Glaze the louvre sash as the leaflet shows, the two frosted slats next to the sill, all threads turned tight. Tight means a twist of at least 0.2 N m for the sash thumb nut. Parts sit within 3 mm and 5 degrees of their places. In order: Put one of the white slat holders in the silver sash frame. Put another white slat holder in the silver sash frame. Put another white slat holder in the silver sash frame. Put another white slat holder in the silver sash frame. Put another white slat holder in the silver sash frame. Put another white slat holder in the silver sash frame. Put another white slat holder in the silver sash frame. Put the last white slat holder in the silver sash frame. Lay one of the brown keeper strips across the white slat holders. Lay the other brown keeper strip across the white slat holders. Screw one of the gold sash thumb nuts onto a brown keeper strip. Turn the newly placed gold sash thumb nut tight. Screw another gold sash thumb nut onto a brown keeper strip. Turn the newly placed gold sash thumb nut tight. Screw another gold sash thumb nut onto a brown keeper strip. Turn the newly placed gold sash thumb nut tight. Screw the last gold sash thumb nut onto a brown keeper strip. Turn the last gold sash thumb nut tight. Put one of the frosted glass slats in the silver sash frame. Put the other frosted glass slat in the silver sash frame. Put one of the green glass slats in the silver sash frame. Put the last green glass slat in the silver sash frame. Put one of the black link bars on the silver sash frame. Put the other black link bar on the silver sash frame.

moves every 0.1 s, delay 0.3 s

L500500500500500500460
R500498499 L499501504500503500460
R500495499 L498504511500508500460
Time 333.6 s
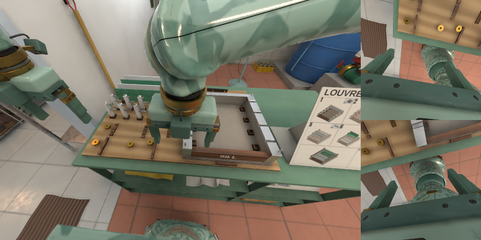C550 R502565284500600499600500490110e574498285 L426560297500600500600500491110e370518255 E505550

R500491500 L496509524500516500460e503507513
R500487500 L494515539500525500500e507507521
R502483500 L492520551500532500500
R505480500 L491522557501537500500
R510479500 L490523559502539499500
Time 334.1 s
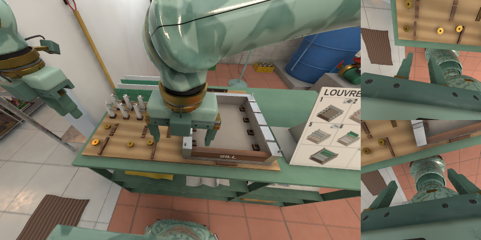C550 R502563284500600499600500490110e574497284 L425563305500600499596500473032e370519259 E505550

R516480500 L490523560502539499500
R524482501 L490524561502539500500
R530486501 L490524561502539500500
R536490501 L490522558502538500500
R541494501 L491520553503535500500
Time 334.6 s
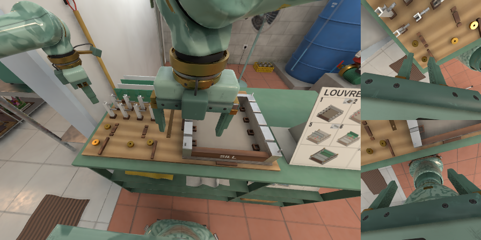C550 R508552284500600500600500490110e579492280 L420575337500600498556498417032e379524275 E505550

R547497502e542512484 L493516542503528500500e531512525
R552500502 L496511528502518500500
R554500501 L498504515502509501500
R556500501 L499500505502504501500
R557500502 L499499501
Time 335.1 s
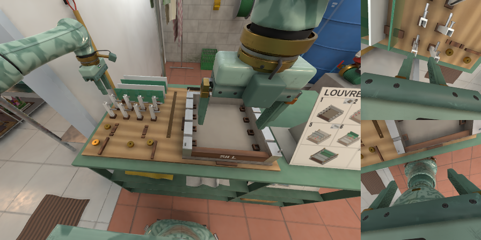C550 R532548285499600500600501491110e604495269 L414587365501600498495498400032e399533295 E505550

R558500502
R557500502
R555501502
R552500501e519514468
R549500501499501498500e515509469
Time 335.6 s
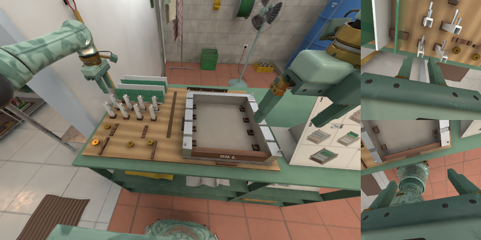C550 R560548287498600500600502491110e622504255 L414587367500600500492500400032e400534296 E505550

R544500501e510507475
R539500502e508507479
R533500501e506506483
R527500501e504506489
R520500501e503504492
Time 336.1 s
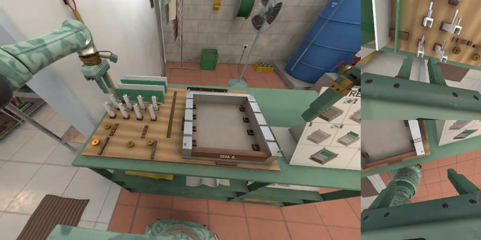C550 R586548288499600499600501490110e633512237 L414587367500600500492500400032e400533296 E505550

R513500500
R506499499
hold
hold
R500500500
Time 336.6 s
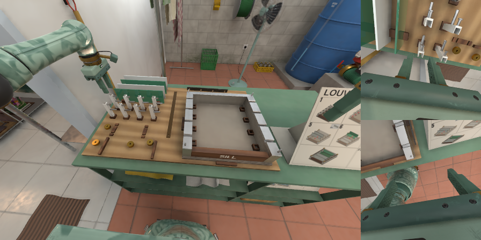C550 R597549289500600499600500490110e635515231 L414587367500600500492500400032e400534296 E505550

hold
hold
L500499499
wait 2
L499500499
L499507499
L498514499
L498521500500500501500
L499524500
L500522500
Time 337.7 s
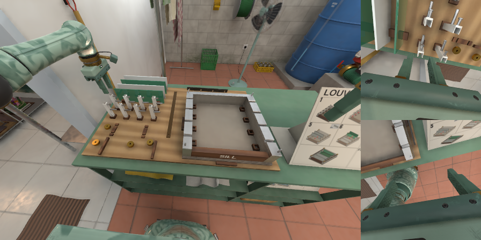C550 R597549289500600499599500490110e635515231 L414589367500600500492500400032e400534296 E505550

L500516499
L500508499
hold
L500499500
hold
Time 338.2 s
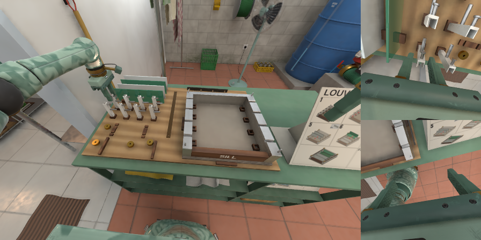C550 R597549289500600499599500490110e635515231 L413600366499600500492500400032e400540296 E505550

L500499500500499500468
hold
hold
hold
L500498499
L500493499
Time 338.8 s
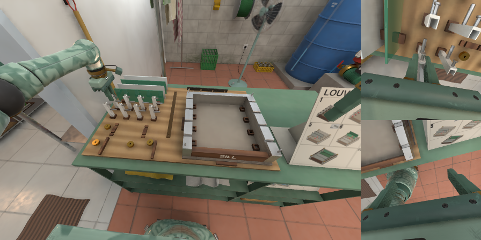C550 R597549289500600499599500490110e635515231 L413601367499600500493500400013e400540296 E505550

L500485500
L500472499
L500461499
R500499499 L500452499
L500450499e505474502
L500461499e505478501
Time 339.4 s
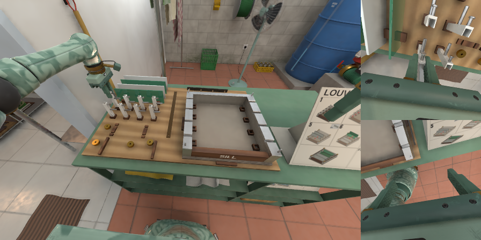C550 R597549289500600499599500490110e635515231 L413594366499600500493500400014e400537296 E505550

L500475499
L500488500500501500500
L500496500
hold
hold
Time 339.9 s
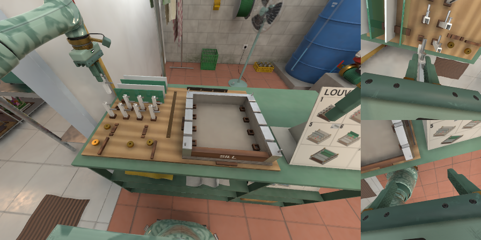C550 R597548288500600499599500490110e635515231 L413572366499600500493500400014e401526296 E505550

B500499500
B502493499
B506482497
B511470494
B515459492
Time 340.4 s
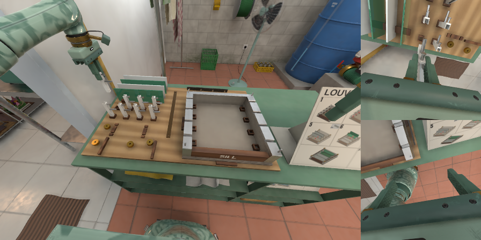C550 R597548288500600499599500490110e635515231 L414571366499600500492500400014e401526296 E505550

B517451492
B518445491
B519442490
B520443490
B519447490
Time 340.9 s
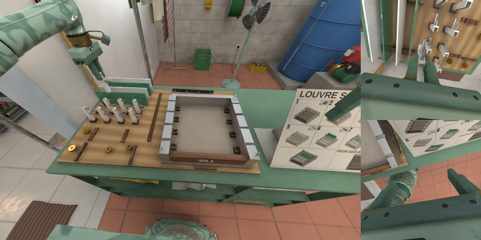C550 R597548288500600499599500490110e632515231 L414571366499600500492500400014e398526295 E505550

B516454491
B513463493
B509474496
B504487498
hold
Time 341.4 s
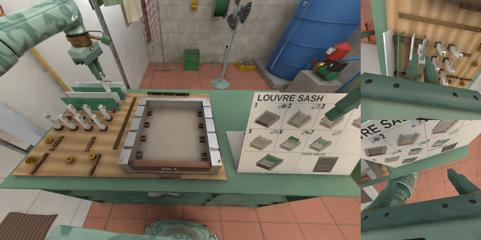C550 R597549288500600499599500490110e633515231 L413571366499600500492500400014e399525295 E505550

hold
hold
hold
L503500498500494500500
L505500497500485500500
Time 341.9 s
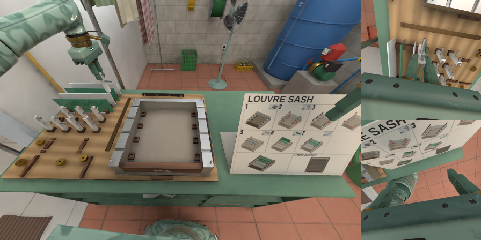C550 R597548288500600499599500490110e636515231 L414571366499600500492500400014e402526296 E505550

L511501495500473500500
L517502493500464500500
L519502492500458499500
L519502492499455499500
L519502492499455499500
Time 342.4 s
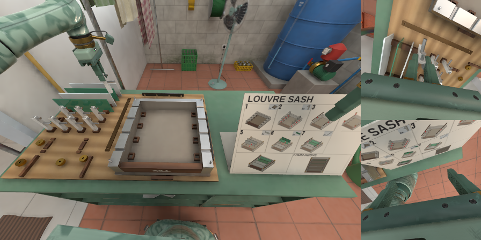C550 R597548288500600499599500490110e635515231 L417572365499600500522500403014e401525295 E505550

L520503492499455499500e503487499
L520502492500454499500e502487498
L519502492500454500500e504489500
L519502492499455499500
L520503492499455499500
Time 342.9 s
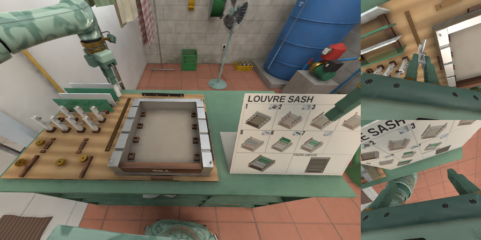C550 R597548288500600499599500490110e635515231 L429574360500600500592500460014e401519294 E505550

L520503493500455500500
L520502492500455500500
L520502492500454499500e505493500
L519503492500454499500e504498502
L519503492500455499500e504498502
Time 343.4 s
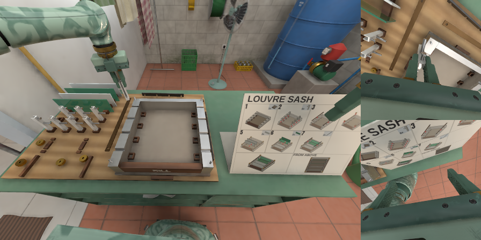C550 R597548289500600499599500490110e635515231 L439576357500600500593500536014e404514294 E505550

L519503493500455499500
L518503493500458499500
L516507493500464499500
L511519495500475500500
L505530498500486500500
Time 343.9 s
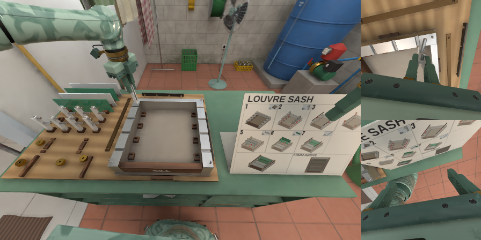C550 R597548289500600499599500490110e635515231 L450578353501600500533499594014e407511295 E505550

L502530499
L500523500
L500512500500500500500
hold
L500499499
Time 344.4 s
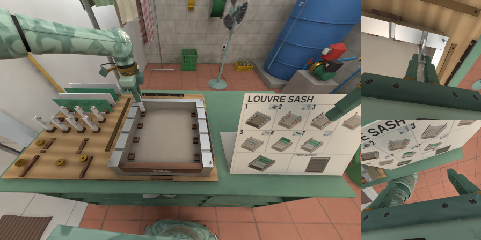C550 R597548288500600499599500490110e635515231 L454590351501600500502500600014e410513297 E505550

hold
L499499499
L498501499
L496502500500500501500
L496503500
L497503500499500501500
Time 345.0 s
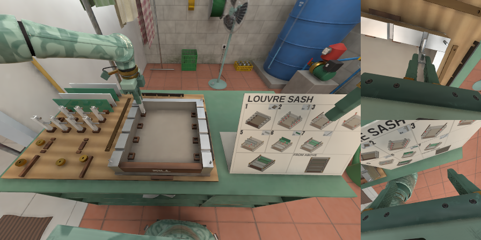C550 R597548289500600499599500490110e635515231 L453592351501600501501499600014e410514298 E505550

L498504499
L500505499500500500500
L500505499
L499505500
L499505500
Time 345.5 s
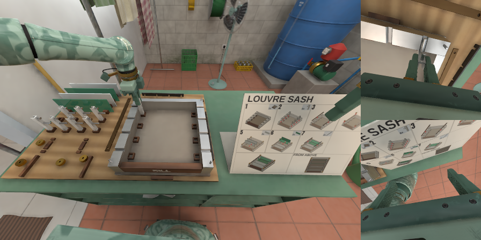C550 R597548289500600499599500490110e635515231 L452595351500600500501500600014e410516298 E505550

L499504500
L499502499
hold
hold
hold
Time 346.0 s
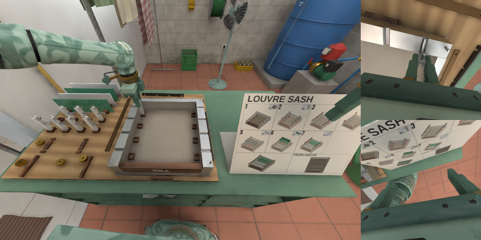C550 R597548289500600499599500490110e635515231 L452597352500600500501500600014e410517298 E505550

L500500500500500501518
hold
L500499499500500500500
hold
L500494499
L500486500
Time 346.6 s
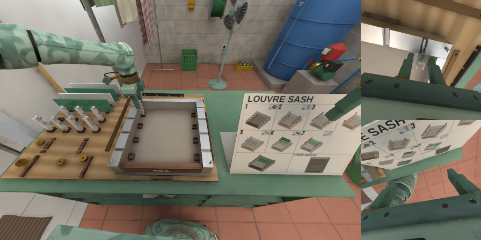C550 R597548288500600499599500490110e635515231 L452598352500600500501500600032e410517298 E505550

L497478499500503500500
L491475497500508500500
L480480495500516500500
L467491493500527500500
L457499491500536500500
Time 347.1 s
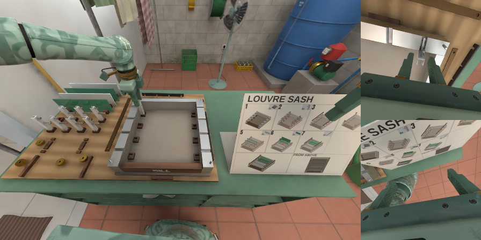C550 R597548288500600499599500490110e635515231 L451592351500600500503500600032e409515297 E505550

L451501490500541501500
L448501489500544501500e466513477
L448501488500545501500e468513475
L448501489500545500500e470515473
L447502489500545500500
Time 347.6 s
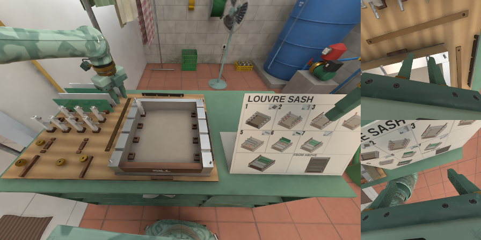C550 R597548288500600499599500490110e635515231 L430587347500600501562500579032e390519286 E505550

L447501489500545501500
L448501488500545501500
L448501489501545501500
L448502489501545501500
L448501489501545501500
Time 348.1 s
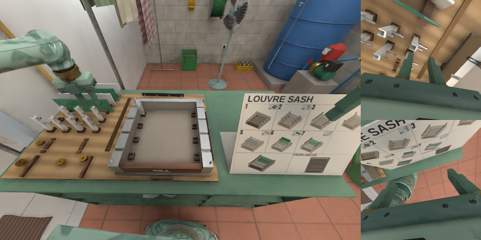C550 R597548289500600499599500490110e635515231 L401588341501600501600499505032e376527271 E505550

L448501489501545501500
L448501489501545502500
L448501489501546502500
L451501489500544501500e497500494
L455501490501539501500
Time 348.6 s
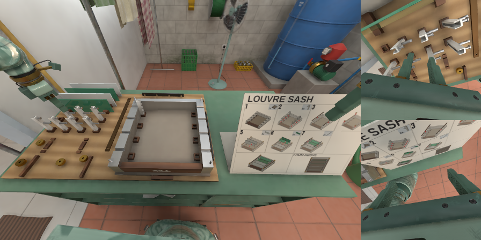C550 R597548289500600499599500490110e635515231 L375589335501600501575500434032e370532263 E505550

L464500494501531501500
L476500496501521501500
L488500498501512501500
hold
L500499500
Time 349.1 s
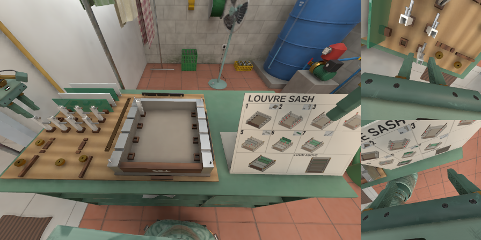C550 R597548288500600500599500490110e635515231 L350589329502600501510501400032e369533259 E505550

L500499500500500501500
hold
hold
hold
hold
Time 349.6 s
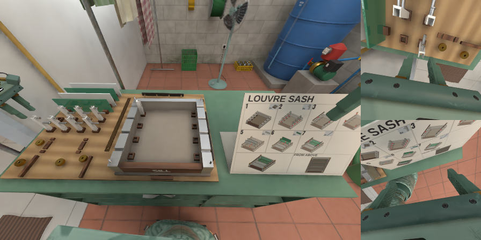C550 R597548288500600499599500490110e635515231 L347589329501600501499501400032e369533259 E505550

L501500501
hold
hold
L500499499
hold
L500500499
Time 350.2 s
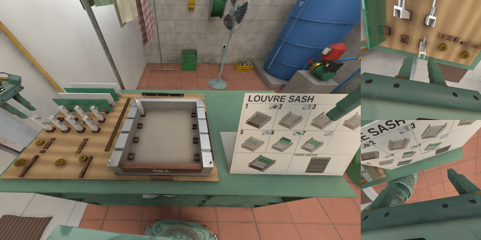C550 R597548288500600499599500490110e635515231 L347589329500600501499501400032e369533260 E505550

L501505498499500500500
L501511497498500501500
L501517498
L500520500
L500517500
L500513499
L500507499
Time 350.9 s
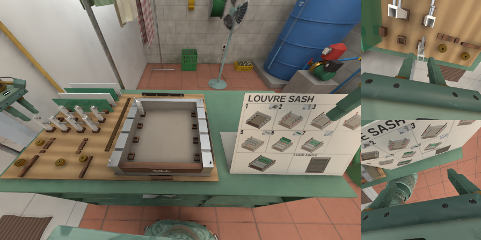C550 R597548288500600499599500490110e635515231 L347594328500600499499499400032e369534260 E505550

L500502499500500500500
L500499500
L500499500
L500499500500500500468
hold
hold
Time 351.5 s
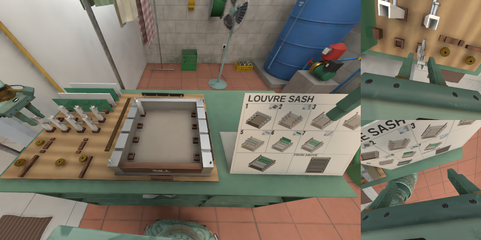C550 R597548288500600499599500490110e635515231 L347600328500600499499499400032e369536260 E505550

hold
L500498499
L500491499
L501480500500499500500
L507466500500494500500
L515455499500488500500
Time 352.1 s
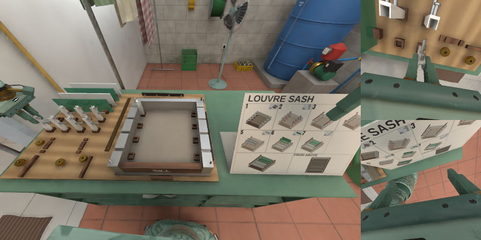C550 R597548288500600499599500490110e635515231 L347600328500600499499499400013e369536260 E505550

L522452499499482500500
L528455500499477499500
L533469501499472499500
L538484501499468499500e500491501
L544494501499463499500e501492501
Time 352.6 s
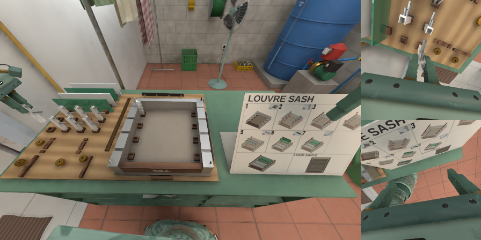C550 R597548288500600499599500490110e635515231 L355578329499600500520500402014e368531258 E505550

L550498501499458499500e501494503
L552500501499456499500e503495506
L553500502499455499500e504493509
Re500500500 L553500501499456499500e507489512
L553500501500456499500
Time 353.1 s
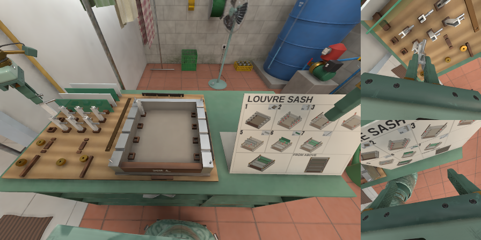C550 R597548289500600499599500490110e635515231 L375573330500600499572500431014e369528259 E505550

L553501502500456499500
L552502502500456498500
L552503501500455498500
L552505501500456499500
L553507501500456499500e522480522
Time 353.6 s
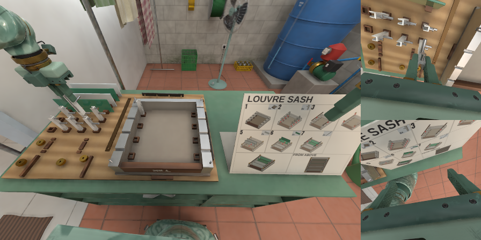C550 R597549289500600499599500490110e635515231 L406573331500600500599500515014e374521268 E505550

L553507501500456499500
L552506501500455499500
L551507501500457499500
L544508501500463499500
L535511501500470499500
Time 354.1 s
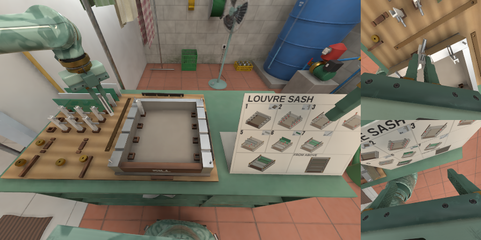C550 R597548288500600499599500490110e635515231 L434576332500600501555499584014e387511280 E505550

L523521500500481499500
L512531499501490499500
L504531500
L501524500
L500513499
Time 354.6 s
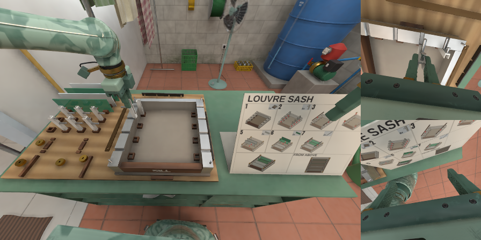C550 R597548288500600499599500490110e635515231 L452582333500600501505499600014e398507288 E505550

hold
hold
hold
hold
L499501499499499500500
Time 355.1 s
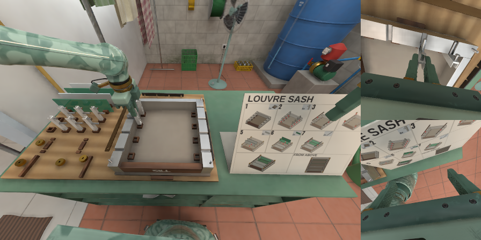C550 R597548288500600499599500490110e635515231 L453592333501600502502498600014e399511290 E505550

L498503499498499501500
L497504500498500501500
L498504500
L499504499
L500504499
L500505499
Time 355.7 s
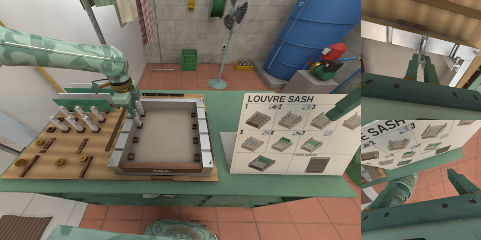C550 R597548288500600499599500490110e635515231 L452594333500600499501501600014e400512291 E505550

L499505500
L499504500
L499503499
L500502499
hold
